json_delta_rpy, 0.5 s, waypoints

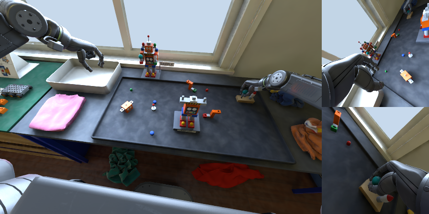R 661 -385 66, 0 0 -100, 96 28 0, 9, tips 12 27 105, 21 47 106, 5 49 104, -8 33 51, -18 33 46. L 499 319 281, 0 0 -100, -86 50 0, 30, tips 13 -18 104, 20 -60 105, 5 -61 105, -9 -34 55, -18 -33 49. Base. Camera 128 10 553, 61 9 -79, 14 -99 0

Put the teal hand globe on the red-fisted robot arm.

{"right": {"position": {"x": -88.5, "y": 127.5, "z": 37.8}, "rotation": {"roll": 0.3, "pitch": 0.3, "yaw": 11.5}, "grip": 0.00, "thumb": {"thumb_x": 3.0, "thumb_y": 16.1, "thumb_z": -5.0}, "index": {"index_x": -2.5, "index_y": -9.5, "index_z": -4.0}, "middle": {"middle_x": -1.0, "middle_y": -5.5, "middle_z": -2.0}, "ring": {"ring_x": 0.0, "ring_y": 1.1, "ring_z": -3.1}, "little": {"little_x": 0.0, "little_y": 1.1, "little_z": -2.3}}, "left": {"position": {"x": -0.1, "y": 0.3, "z": 0.0}, "rotation": {"roll": -0.1, "pitch": 0.0, "yaw": 0.0}, "thumb": {"thumb_x": 0.1, "thumb_y": 0.0, "thumb_z": 0.0}, "index": {"index_x": 0.0, "index_y": 0.2, "index_z": 0.0}, "middle": {"middle_x": 0.0, "middle_y": 0.3, "middle_z": 0.8}, "little": {"little_x": -0.6, "little_y": 0.0, "little_z": -0.5}}, "base": {"forward": 0.1, "left": 0.0, "turn_left": 0.0}}
